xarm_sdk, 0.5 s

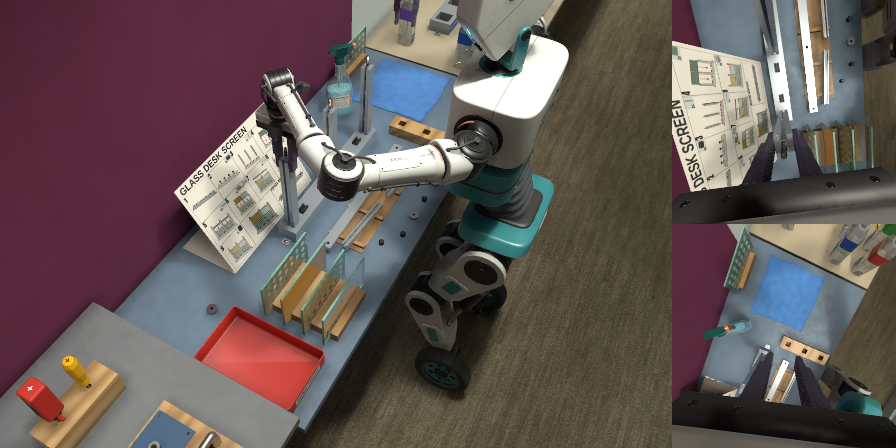R 439 -291 1118, 0 0 -100, -97 -25 0, 39. L 493 315 1010, 0 0 -100, -100 1 0, 30. Base. Camera -170 1227 2108, 31 -56 -77, -87 -48 -1
right.set_servo_cartesian([439.5, -290.7, 1117.7, 179.9, 0.2, -75.4])
right.set_gripper_position(258)
left.set_servo_cartesian([492.7, 315.2, 1009.6, -180.0, 0.0, -90.5])
left.set_gripper_position(199)
base.move(0.0, 0.0, 0.0)

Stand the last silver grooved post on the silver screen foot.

right.set_servo_cartesian([439.6, -290.7, 1117.8, 179.9, 0.2, -75.4])
left.set_servo_cartesian([492.8, 315.5, 1009.5, -180.0, -0.1, -90.6])
left.set_gripper_position(267)
base.move(-0.2, 0.0, 0.0)
